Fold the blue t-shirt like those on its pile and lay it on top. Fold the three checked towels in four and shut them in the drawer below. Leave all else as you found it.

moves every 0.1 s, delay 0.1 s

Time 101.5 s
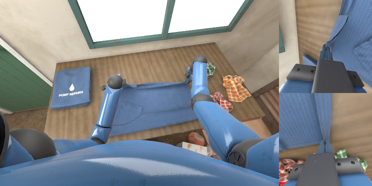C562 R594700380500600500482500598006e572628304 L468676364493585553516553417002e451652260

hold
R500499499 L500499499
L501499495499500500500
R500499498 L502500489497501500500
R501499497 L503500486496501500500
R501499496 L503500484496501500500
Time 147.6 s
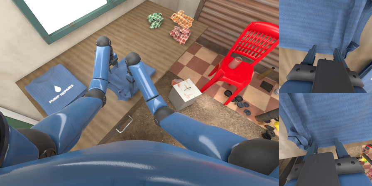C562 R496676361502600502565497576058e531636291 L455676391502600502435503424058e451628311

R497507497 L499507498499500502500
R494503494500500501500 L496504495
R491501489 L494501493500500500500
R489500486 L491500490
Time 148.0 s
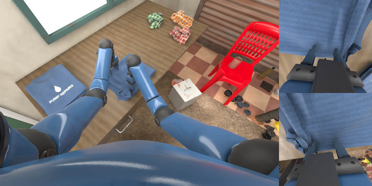C562 R494679359500600500565500576058e531636289 L454679390500600500435500424058e450630310

R488501485 L491501489
R487501485 L491501489
R488501487 L491501489
R491501489 L492501491
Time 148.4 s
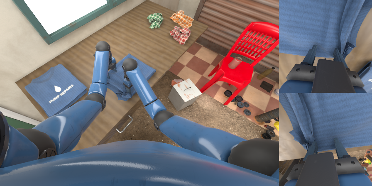C562 R488680353500600500565500576058e529638286 L450680385500600500435500424058e449633305

R493501491 L494501492
R494502492 L495501494
R494502493 L495502494
R495502494 L496502494
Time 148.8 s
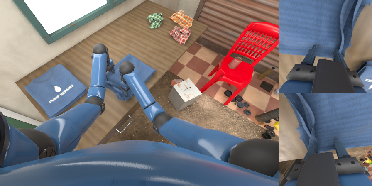C562 R485681349500600500565500576058e528639284 L448680382500600500435500424058e448635303

R496501495 L496501495
R497501496 L497501497
R498501497 L497501497
hold
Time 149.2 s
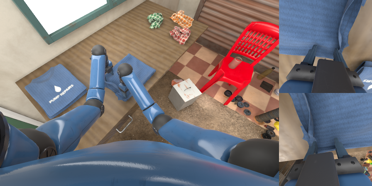C562 R483681347500600500565500576058e528639283 L446681380500600500435500424058e447636301

hold
hold
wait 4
R499501499 L500501499
R499503499 L500503499
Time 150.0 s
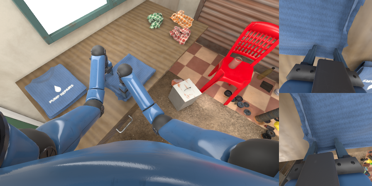C562 R483681347500600500565500576058e528639283 L446681380500600500435500424058e447637301

R500504499 L499504499
R500505499 L499504499
R499505499 L500504499
R499504499 L500504499
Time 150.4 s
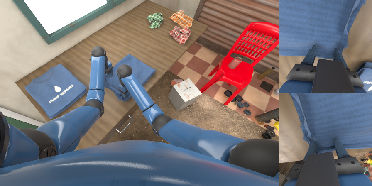C562 R483683347500600500565500576058e528639283 L445683380500600500435500424059e447637301

hold
L499503499
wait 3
R500503499499500500490 L500502499499500500490
R500503499499500500490 L500502499499500500490
R500503500499500500490 L499503499499500500490
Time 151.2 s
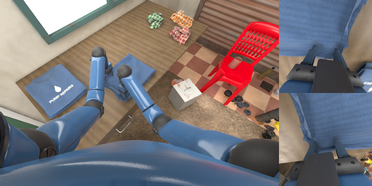C562 R483683347500600500565500576058e528639283 L445683380500600501435501424059e447637301

L499503499499500500496
hold
hold
R500502499500500500492 L500502500499500501492
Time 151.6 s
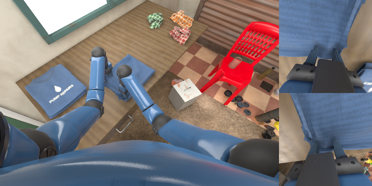C562 R483683347500600500565500576049e528639283 L445683380501600501435501424049e447637301

L500502500499500501490
L500502500500500500490
R500503500 L500502499500500500490
L499503499
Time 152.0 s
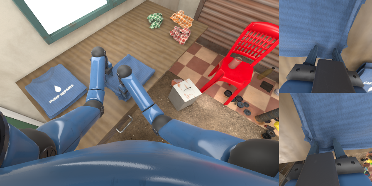C562 R483683347500600500565499576045e528639283 L445683380500600501435501424041e447637301

hold
hold
R500503500499500500490 L500502500499500500490
R500503500499500500490 L500502500499500500490
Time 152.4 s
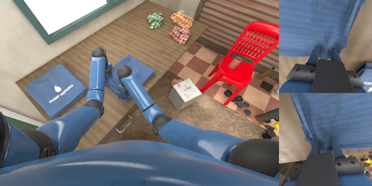C562 R483683347500600500565500576033e528639283 L445683380500600501435501424032e447637301

hold
R500502500500500500490 L500503499499500500490
R500502500500500500490 L500503499500500500490
R500503500500500500490
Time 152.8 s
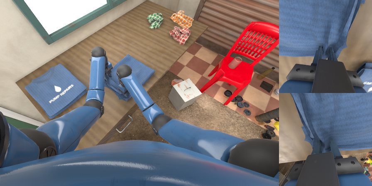C562 R483683347500600500565500576032e528639283 L445683380500600501435501424023e447637301

hold
L500502500
L500502500499500500500
R501503499499500500490 L500503500499500500490
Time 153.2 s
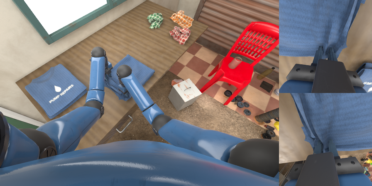C562 R483683347500600500565500576023e528639283 L445683380500600501435501424023e447637301

R501503499499500500490 L500503500499500500490
L500502500500500500490
R500503500500500500500
hold
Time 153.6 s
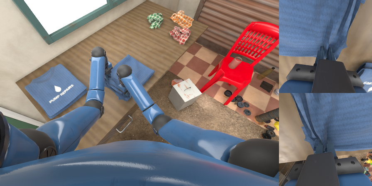C562 R483683347500600500565500576015e528639283 L445683380500600501435501424014e447637301

hold
R501503499499500500492 L500503500499500500494
hold
L500502500500500500494
hold
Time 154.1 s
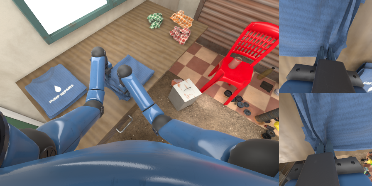C562 R483683347500600500565500576009e528639283 L445683380500600500435500424012e447637301

R500503500
L500503500
hold
R501503500500500500495
R501503500500500500495
R500503500500500500495
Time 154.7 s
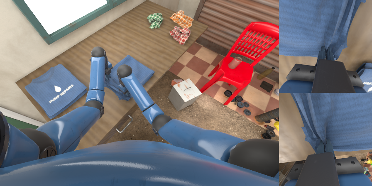C562 R483683347499600500565500576009e528639283 L445683380500600501435501424008e447637301

hold
hold
hold
hold
hold
R501503500
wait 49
R501498500 L500498500
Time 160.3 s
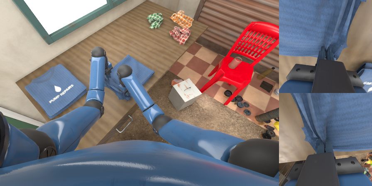C562 R483683347499600500564500576008e528639283 L445683380500600501435501424008e447637301

R502493501 L501493501
R502489502 L501489502
R501486502 L502485502
R501486501 L502486501
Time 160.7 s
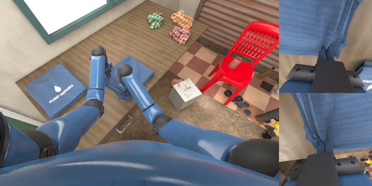C562 R483680347499600500564500576007e528639283 L446680380500600500435500424007e447636301

R502488501 L501488501
R501493500 L501493501
R500498500
L500500500
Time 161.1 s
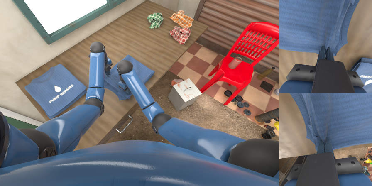C562 R484676348499600500564500576007e528638284 L446676380500600500435500424007e447636302

hold
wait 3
R499500499
hold
hold
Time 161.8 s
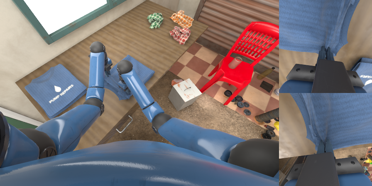C562 R483676348500600500564500576007e528638284 L446676380500600500435500424007e447636302

hold
hold
R500504500 L500504499
R500509499 L499509499
R500512499 L499512499
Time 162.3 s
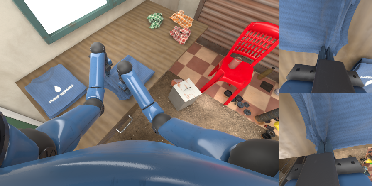C562 R483678348500600500564500576007e528639284 L446678380500600500435500424007e447636302

R499513499 L499513499
R499512499 L499513499
R499510499 L500510499
R499506499 L500506499
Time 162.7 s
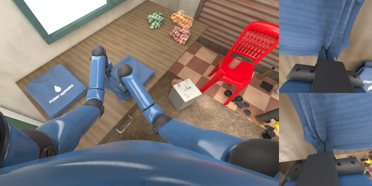C562 R483683347500600500565500576007e528639283 L446683380500600500435500424007e447637301

hold
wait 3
R500502499499500500510 L500502499499500500504
R500502500499500500504
hold
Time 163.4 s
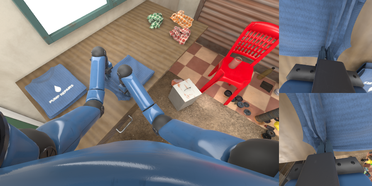C562 R483683347500600500565500576007e528639283 L446683380500600500435500424007e447637301

hold
L500501500
hold
R501501500500500500511 L500502500500500500512
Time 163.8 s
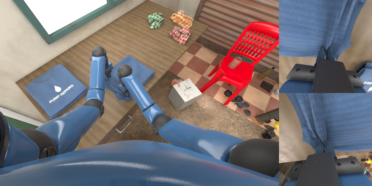C562 R483683347500600500565501576013e528639283 L446683380500600500435500424011e447637301

hold
L500501499
hold
hold
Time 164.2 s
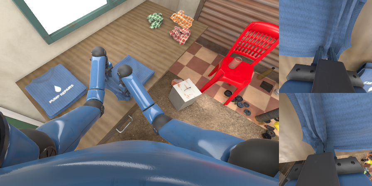C562 R483683347499600500565500576018e528639283 L446683380500600501435500424023e447637301

hold
R500501500500500499512 L500501500499500500512
hold
hold
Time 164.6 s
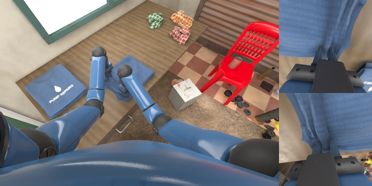C562 R483683347500600500564500576035e528639283 L446683380500600500435500424024e447636301

hold
R501501500500500500512 L500501500500500500512
hold
R501501500500500500512 L501501500500500500512
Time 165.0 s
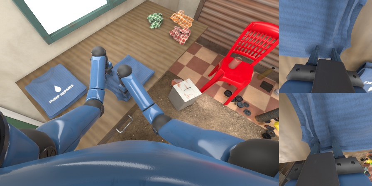C562 R483683347500600500564500576046e528639283 L446683380500600500435500424046e447636301

hold
hold
hold
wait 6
R501495501500501501500 L500495500501500500500
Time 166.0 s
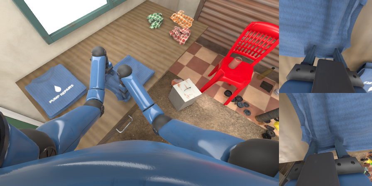C562 R483683347500600500564500576058e528639283 L446683380500600500435500424058e447637301

R501488501501501501503 L501488501502500500503
R501484501502500501500 L501484501502500499500
R500482502503499501504 L501482502503500499504
R501483502503500502500 L501483502503500499500
